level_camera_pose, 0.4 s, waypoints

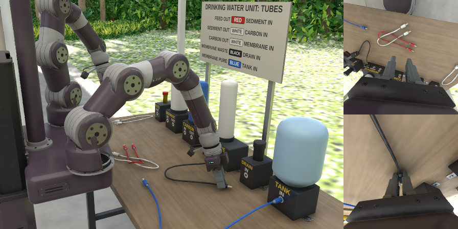R 193 617 1053, 30 95 -9, 31 0 95, 14. L -238 385 1335, 29 95 -9, -41 21 89, 29. Base. Camera 636, 1 32 95, 100 -2 0
R548654513530595491531500595014 L440596584529595491459521589029 B500500500

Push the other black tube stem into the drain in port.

R545640522531595500498500600000
